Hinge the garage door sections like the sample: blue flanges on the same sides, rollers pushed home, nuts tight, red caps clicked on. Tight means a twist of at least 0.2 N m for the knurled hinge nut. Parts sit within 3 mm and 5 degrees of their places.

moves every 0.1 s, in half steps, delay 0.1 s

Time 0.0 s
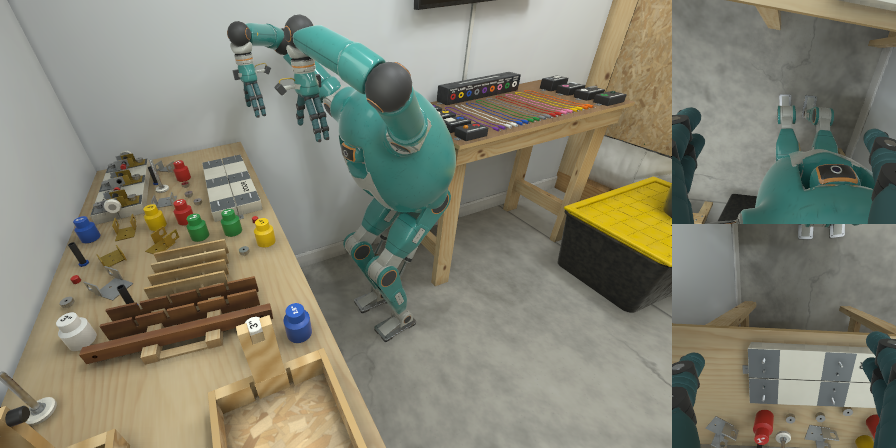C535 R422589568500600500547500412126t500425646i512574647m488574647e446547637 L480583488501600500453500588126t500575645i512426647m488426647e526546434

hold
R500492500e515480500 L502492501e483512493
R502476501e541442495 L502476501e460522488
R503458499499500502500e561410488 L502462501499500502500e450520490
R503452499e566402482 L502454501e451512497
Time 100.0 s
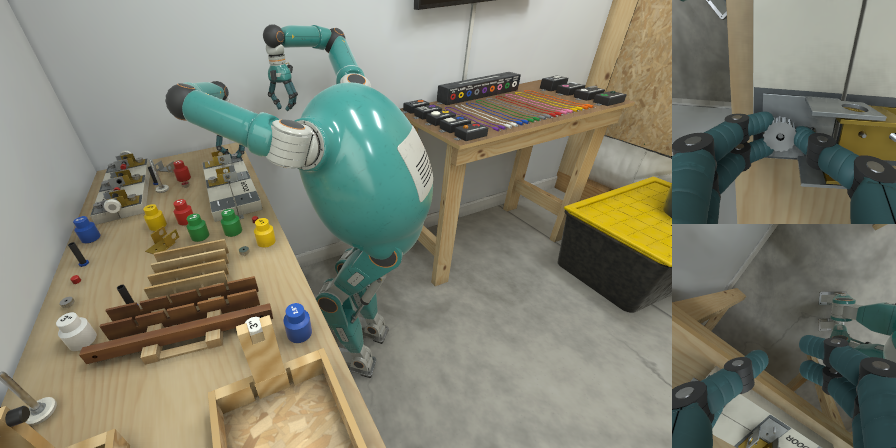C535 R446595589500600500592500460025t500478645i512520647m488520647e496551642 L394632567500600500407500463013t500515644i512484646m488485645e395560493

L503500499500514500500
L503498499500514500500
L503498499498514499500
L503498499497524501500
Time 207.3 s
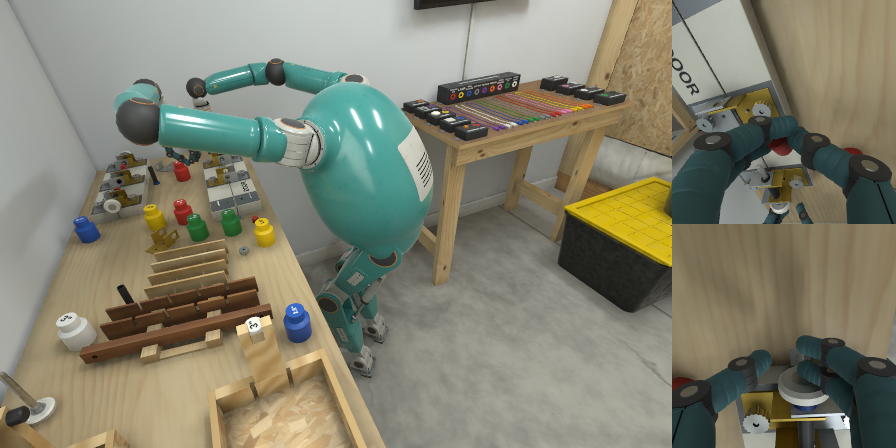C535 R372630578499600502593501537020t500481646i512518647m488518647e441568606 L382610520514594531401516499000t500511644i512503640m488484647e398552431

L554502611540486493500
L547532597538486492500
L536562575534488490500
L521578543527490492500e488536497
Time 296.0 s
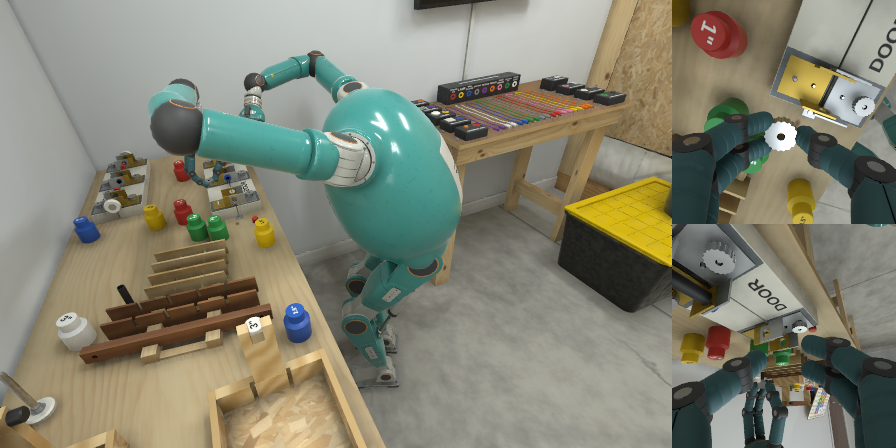C535 R423610522491571430599500487027t500478645i512522647m488522646e477566619 L406609473500600500577500564017t500517645i512483646m488483647e431548402

L490540529500508500500
L487554536500512500500
L487558536500512500500
L492556525500510500500
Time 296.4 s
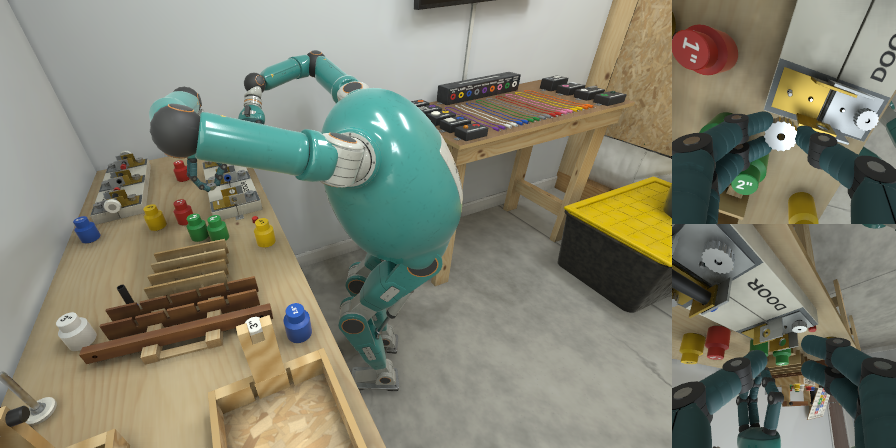C535 R423610522491571430599500487027t500478645i512522647m488522646e477566619 L403620480500600500581500558017t500517645i512483646m488483647e426553409

L497546514500506500500
L498528506
hold
hold
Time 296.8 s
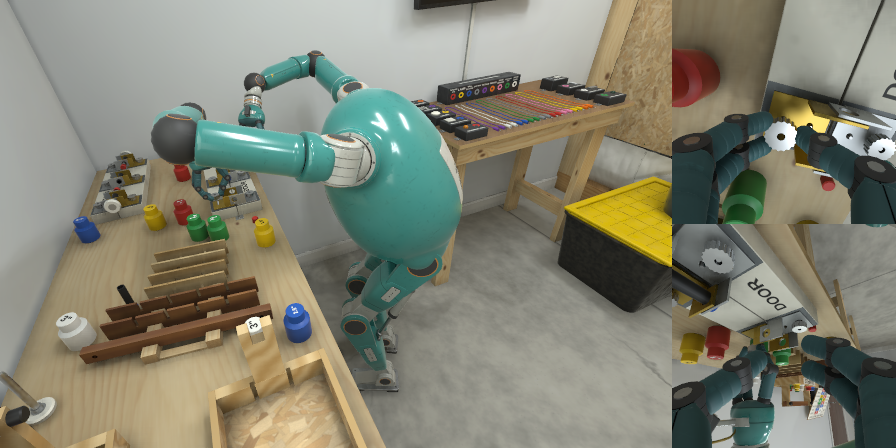C535 R423610522491571430599500487027t500478645i512522647m488522646e477566619 L403626481500600500583500556017t500517645i512483646m488483647e424557411

hold
L502500501
L504504500500502500500
L504506500501504498500
L502508501
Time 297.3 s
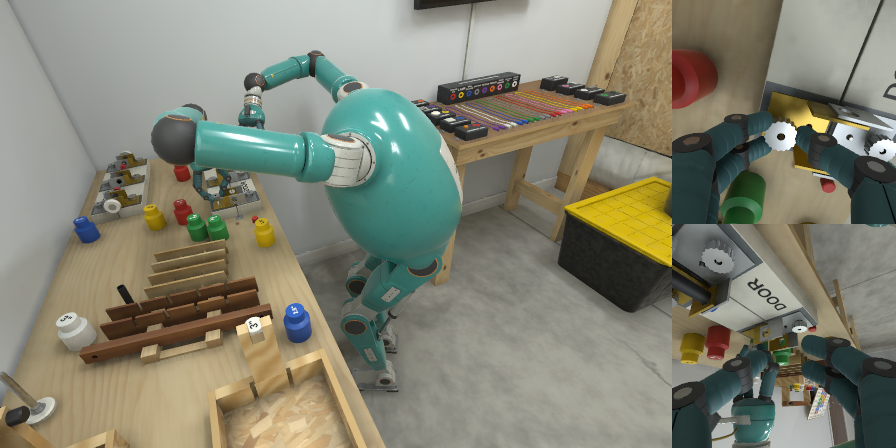C535 R423610522491571430599500487027t500478645i512522647m488522646e477566619 L403627481501600500584499555017t500517645i512483646m488483647e424557410

L500510500
L500512500
L500512500e500500500
L500512500e499500502
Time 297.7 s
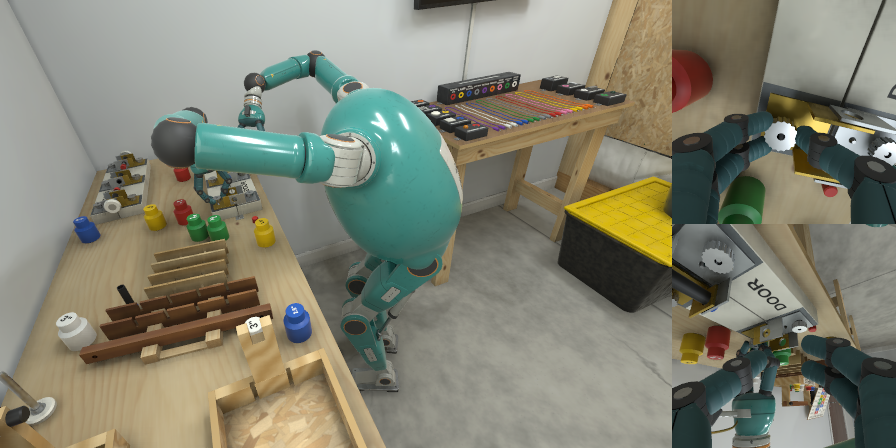C535 R423610522491571430599500487027t500478645i512522647m488522646e477566619 L403629481501600500584499555017t500517645i512483646m488483647e424558411

L500508500e500500500
hold
hold
L500500500
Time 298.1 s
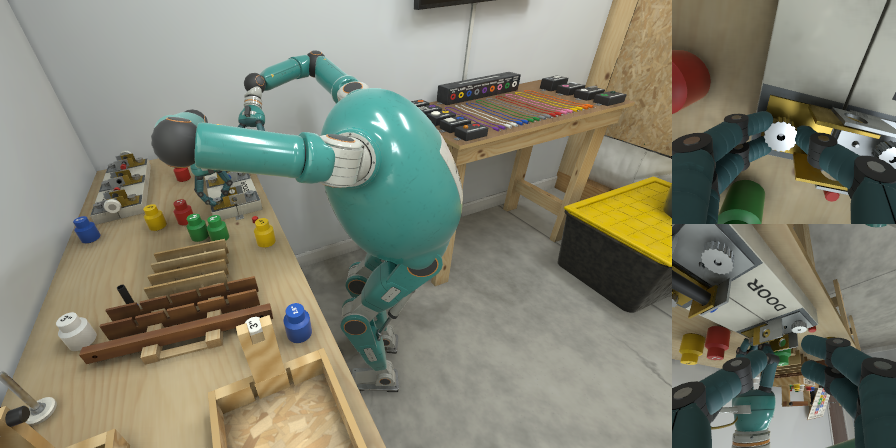C535 R423610522491571430599500487027t500478645i512522647m488522646e477566619 L403630481501600500584499555017t500517645i512483646m488483647e424558411

hold
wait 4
L500500500500522500500
L500500500500546500500
L501502498500554500500
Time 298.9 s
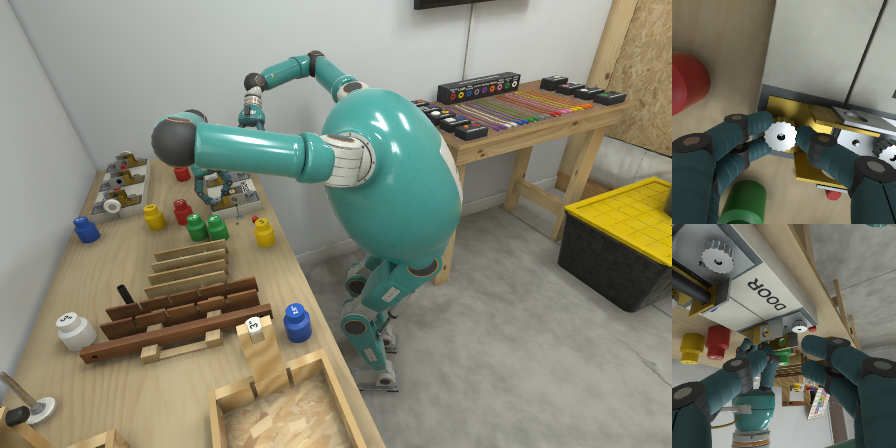C535 R423610522491571430599500487027t500478645i512522647m488522646e477566619 L403630481501600500589499545017t500517645i512483646m488483647e424559411

L501502498500552500500
L500500500500532500500
L500500500500512500500
hold
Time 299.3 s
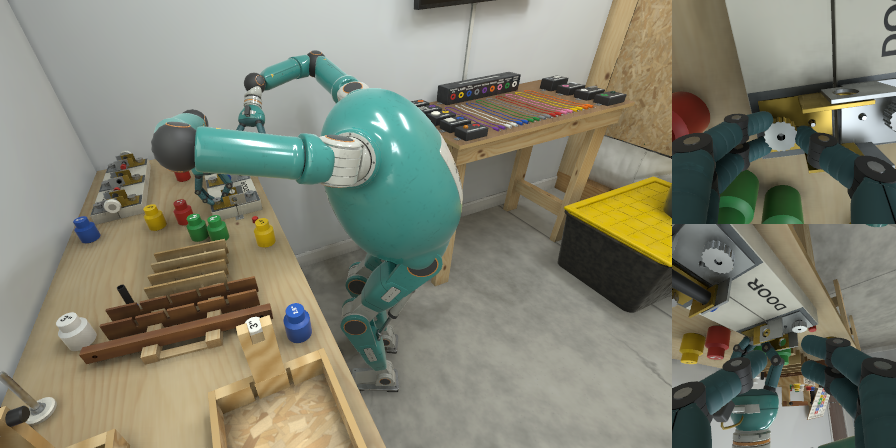C535 R423610522491571430599500487027t500478645i512522647m488522646e477566619 L403630481501600500599499517017t500517645i512483646m488483647e423560410

hold
L497500501t500493497i500505498m500507497
L494500504t500498499i500502499m500502499
L476500512500504500500t500501500i500499500m500499500
L463500515502498501500t500501500i500497501m500497501
